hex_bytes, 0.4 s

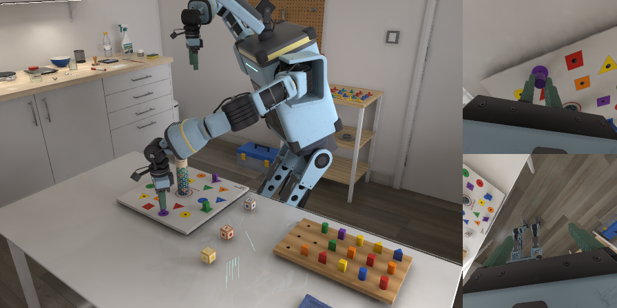R -180 353 1774, 0 100 0, -24 0 97, 110. L -255 718 1153, -1 100 1, -32 -1 95, 20. Base. Camera 778, -1 42 91, 100 1 0

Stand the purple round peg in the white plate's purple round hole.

8008008008008008000007FE7FA8D5800800800FFF800800800
